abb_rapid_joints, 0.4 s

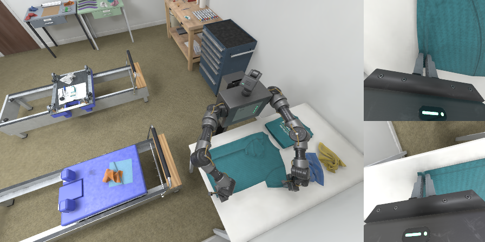R joints 98 42 -121 83 -65 9 40, 564 -400 814, 1 0 -100, -100 -2 -1, 8. L joints 94 -7 -139 40 -56 39 -153, 678 111 815, 1 -1 -100, -86 51 -1, 8. Torso joints 677. Base. Camera 624 -689 2081, -52 17 -84, 34 94 -2
T_ROB_R: MoveAbsJ [98.4,42.4,-121.2,83.3,-65.0,8.7,39.8], vmax, fine, tool0;
T_ROB_R: g_MoveTo 7.7;
T_ROB_L: MoveAbsJ [93.8,-7.4,-139.2,39.6,-55.6,38.8,-152.6], vmax, fine, tool0;
T_ROB_L: g_MoveTo 7.6;
Set_torso [676.6];
Set_base [0.0,0.0,0.0];

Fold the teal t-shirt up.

T_ROB_R: MoveAbsJ [98.0,42.8,-121.2,83.9,-65.0,8.6,40.0], vmax, fine, tool0;
T_ROB_R: g_MoveTo 2.7;
T_ROB_L: MoveAbsJ [93.9,-6.6,-138.3,41.3,-55.9,37.7,-152.4], vmax, fine, tool0;
T_ROB_L: g_MoveTo 2.6;
Set_base [-0.1,0.0,0.0];
